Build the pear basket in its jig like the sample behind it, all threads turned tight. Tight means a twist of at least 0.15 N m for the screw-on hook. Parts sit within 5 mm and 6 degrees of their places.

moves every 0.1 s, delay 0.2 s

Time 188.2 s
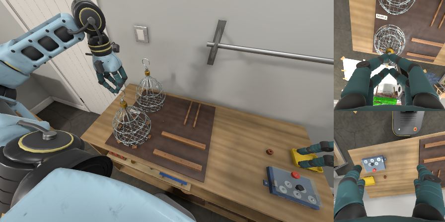C550 R600577270500600500413500549112t519434631i519566631m481566631r481434631e621541198 L451574344500600500600500503000t519507631i519493632m481493632r481507632e393544300 E530550

L500500499500429500500t500496499i500506498m500506498r500494498
L500500499500429500500e500503503
L500500498500429500500
L500499498500429500500
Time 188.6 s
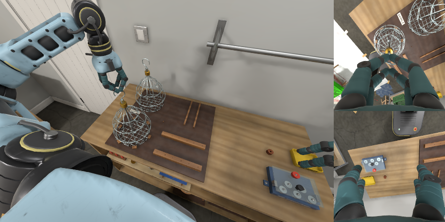C550 R600577270500600500413500549112t519434631i519566631m481566631r481434631e621541198 L451574344500600500557500582000t519506631i519494632m481494631r481506631e393545300 E530550

L499499499500429500500
L499499499500429500500i500505497
L499500499500429500500t500497498r500495497
L500500499500429500500m500505497
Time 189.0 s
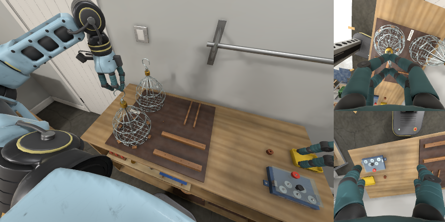C550 R600577270500600500413500549112t519434631i519566631m481566631r481434631e621541198 L451574344500600500478500598000t519506631i519494631m481494631r481506631e393545300 E530550

L500500499500429500500
L500500499500429500500t500498499
L500501498500429500500
L500503498500433500500i500504498r500496498
